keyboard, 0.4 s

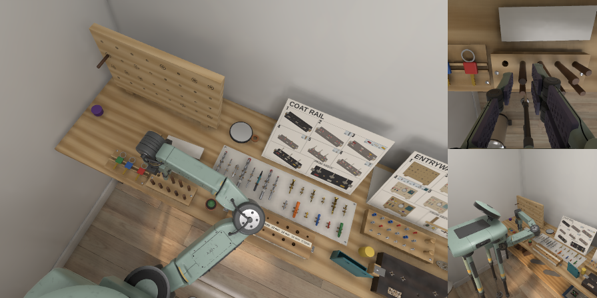R -171 986 325, 0 100 0, 91 0 -41, 26. Base. Camera 1100, 6 92 40, 100 -7 0

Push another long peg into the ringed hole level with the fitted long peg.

> f35
